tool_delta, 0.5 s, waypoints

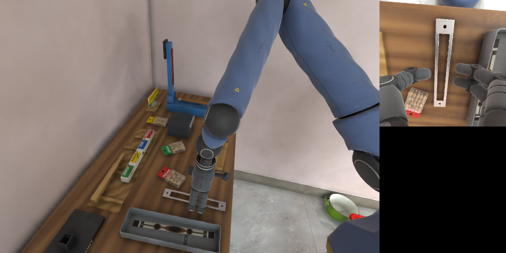R 78 647 406, -1 100 0, -21 0 -98, 46, tips 0 -35 158, 15 34 160, -15 33 160. Base. Camera 679, 4 62 78, 100 -7 0

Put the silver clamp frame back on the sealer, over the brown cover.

R502499524500500500501t500500500i500500500m500500500 B500500500
